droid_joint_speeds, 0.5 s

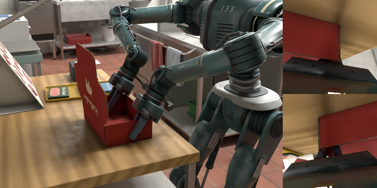R joints 87 37 -112 116 39 -70 99, 486 -130 40, 58 -2 -82, 5 100 1, 19. L joints 89 30 -116 110 41 -64 96, 501 99 28, 57 -2 -82, 5 100 0, 15. Torso joints 426. Base. Camera 930 996 523, -43 -84 -34, -89 46 0

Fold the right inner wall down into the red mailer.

[0.00, 0.01, 0.00, 0.00, 0.00, 0.01, -0.01, 0.92, 0.00, 0.00, 0.00, 0.00, 0.00, 0.00, 0.00, 0.86, 0.000, 0.000, 0.000, 0.000]
